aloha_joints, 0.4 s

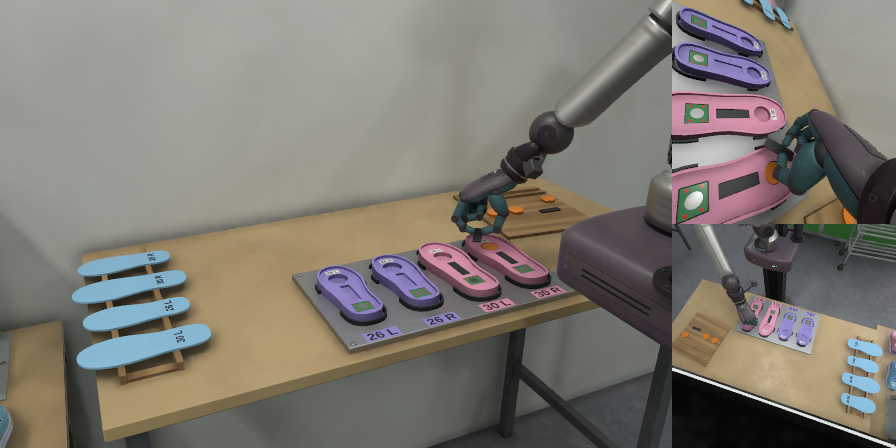R joints 46 54 47 120 -51 3 -19, 461 66 52, 0 0 -100, 62 78 0, 4, tips 18 32 107, 18 59 109, 6 45 65, -10 42 58, -22 41 52. Torso joints 750. Base. Camera -457 739 555, 85 -35 -40, -38 -92 -1
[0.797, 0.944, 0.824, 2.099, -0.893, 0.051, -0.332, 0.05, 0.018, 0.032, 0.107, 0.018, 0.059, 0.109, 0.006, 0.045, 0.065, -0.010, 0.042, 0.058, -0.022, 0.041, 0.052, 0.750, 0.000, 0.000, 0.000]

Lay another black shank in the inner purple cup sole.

[0.612, 1.071, 0.968, 2.057, -0.994, 0.217, -0.403, 0.00, 0.018, 0.037, 0.105, 0.019, 0.053, 0.106, 0.006, 0.045, 0.065, -0.010, 0.041, 0.058, -0.021, 0.041, 0.052, 0.750, 0.000, 0.000, 0.000]
